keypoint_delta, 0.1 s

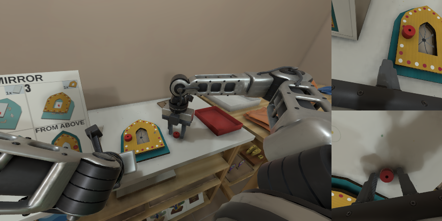R 45 327 347, 0 100 0, 90 0 -43, 43. L -148 320 214, -21 74 64, 95 0 32, 0. Base. Head -37 32. Camera 343, 0 53 85, 100 0 0

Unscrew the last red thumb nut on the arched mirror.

R500486500 L500502500500502499500502499 B500500500
